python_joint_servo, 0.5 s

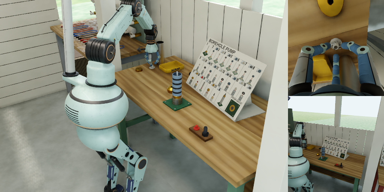R joints -19 55 71 -3 47 -8, 567 208 37, 0 0 -100, 87 49 0, 33, tips 0 -24 146, 21 12 146, -22 13 146. Torso joints 274. Base. Camera -880 -1169 880, 61 62 -49, 69 -72 -6
arm.servo_j([-0.335, 0.961, 1.234, -0.058, 0.813, -0.138])
arm.gripper.move(0.033)
arm.move_thumb(0.000, -0.024, 0.146)
arm.move_index(0.021, 0.012, 0.146)
arm.move_middle(-0.022, 0.013, 0.146)
torso.move(0.274)
base.move(0.000, 0.000, 0.000)

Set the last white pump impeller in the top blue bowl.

arm.servo_j([-0.334, 0.980, 1.230, -0.059, 0.797, -0.137])
arm.gripper.move(0.022)
arm.move_thumb(0.000, -0.019, 0.145)
arm.move_index(0.013, 0.008, 0.144)
arm.move_middle(-0.015, 0.009, 0.144)
